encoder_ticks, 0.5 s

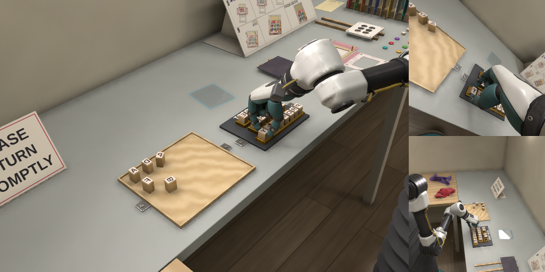R joints -14 10 106 -25 -80 73, 318 -373 43, 0 1 -100, 38 -93 -1, 11, tips 15 30 124, 15 66 125, 6 45 63, -10 43 56, -22 42 51. Torso joints 456. Base. Camera 737 274 604, -31 -74 -60, -91 41 -3
1890,2162,3251,1760,1139,2883,11,15,30,124,15,66,125,6,45,63,-10,43,56,-22,42,51,456,0,0,2048

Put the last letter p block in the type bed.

2025,2164,3201,1775,1073,2827,13,15,27,124,15,67,125,6,44,70,-10,40,66,-22,39,59,456,0,0,2048
